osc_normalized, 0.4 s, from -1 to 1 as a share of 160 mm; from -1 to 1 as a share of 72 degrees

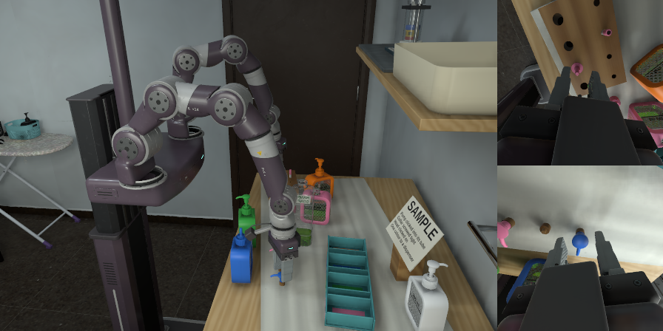R 450 -223 57, 0 0 -100, 47 -89 0, 45. L 373 331 136, 7 17 -98, 92 -39 0, 30. Base. Camera 518 -1069 742, -16 90 -40, 99 17 -3

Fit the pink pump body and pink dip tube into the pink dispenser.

[0.000, 0.000, -0.096, 0.000, 0.000, 0.000, 0.04, 0.000, 0.000, 0.000, 0.000, 0.000, 0.000, 0.35, 0.000, 0.000, 0.000]
